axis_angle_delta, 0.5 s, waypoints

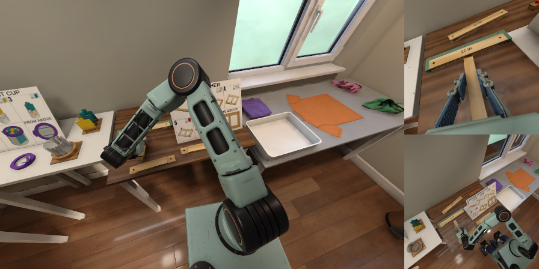R 482 379 53, 73 2 -68, 2 -100 -1, 29. Base. Camera -6 123 643, 63 -10 -77, -16 -99 0

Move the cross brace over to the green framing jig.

position: 0.1 0.0 -0.1; rotation: -0.01 1.00 -0.04 0.2; gripper: 0.0
base: 0.2 0.0 0.0
